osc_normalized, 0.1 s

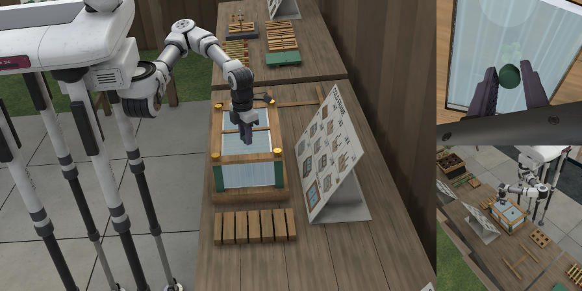R 554 25 185, 0 -1 -100, 50 -87 1, 28. Base. Camera 592 -1275 1058, -9 82 -56, 99 2 -11

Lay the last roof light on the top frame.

[0.000, 0.000, 0.000, 0.000, 0.000, 0.000, -0.23, 0.000, 0.000, 0.000]
